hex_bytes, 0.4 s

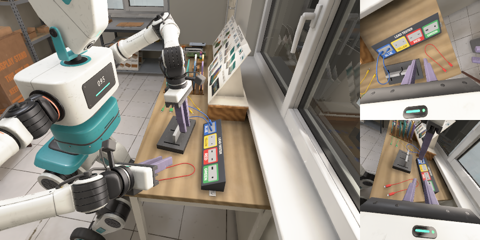R -51 491 434, 49 47 73, 87 -33 -37, 25. L 16 492 605, 14 99 -5, -37 1 -93, 25. Base. Camera 657, 0 61 79, 100 0 0

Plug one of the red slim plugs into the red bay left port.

80E80D811800800800CE67FA7EF803800800800CD67B280078D
